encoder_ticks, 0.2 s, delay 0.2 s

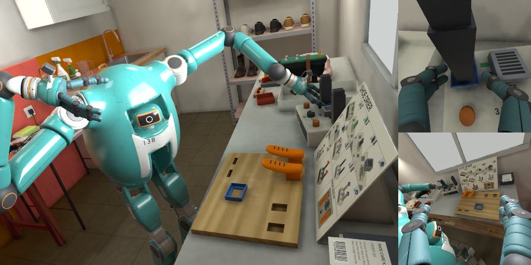R joints 37 67 48 137 -63 85 -53, 295 -225 445, 53 76 -37, 68 -65 -34, 126, tips 0 -75 146, 12 74 147, -12 74 147. L joints 65 103 -83 102 -144 39 -5, 497 632 107, 60 45 -66, 51 -85 -12, 62, tips 0 40 145, 12 -39 147, -12 -39 147. Torso joints 469. Base. Camera 1030 -527 644, -69 57 -44, 70 69 -20
2471,2813,2591,3608,1334,3018,1449,126,0,-75,146,12,74,147,-12,74,147,2788,3223,1107,3207,414,2497,1990,62,0,40,145,12,-39,147,-12,-39,147,469,0,0,2048

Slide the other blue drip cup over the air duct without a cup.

2470,2813,2591,3609,1334,3018,1449,126,0,-75,146,12,74,147,-12,74,147,2837,3316,1164,3286,548,2550,1866,68,0,43,145,12,-42,147,-12,-42,147,469,0,0,2048
